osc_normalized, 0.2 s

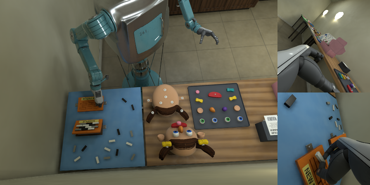R 131 -471 35, -26 -33 -90, 93 -35 -14, 2, tips 18 34 106, 19 58 108, 6 45 65. L 302 410 79, 77 -63 0, -63 -77 2, 96, tips 15 12 123, 21 -106 124, 4 -106 125. Base. Camera 648 -445 1114, -33 20 -92, 63 77 -6

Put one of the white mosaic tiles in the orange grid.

[-0.060, -0.023, -0.018, -0.046, -0.085, -0.197, 1.00, 0.000, 0.000, 0.000, 0.000, 0.000, 0.000, 0.000, 0.000, 0.000, 0.000, 0.000, 0.000, 0.000, 0.000, 0.000, -1.00, 0.000, 0.000, 0.000, 0.000, 0.000, 0.000, 0.000, 0.000, 0.000, 0.000, 0.000, 0.000]
